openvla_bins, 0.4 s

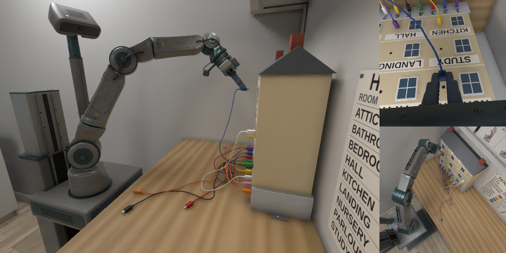R 220 -168 789, 62 79 1, 31 -26 91, 11. Base. Camera 1268, -2 -96 -26

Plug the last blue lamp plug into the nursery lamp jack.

137 130 126 128 128 128 0 128 128 128
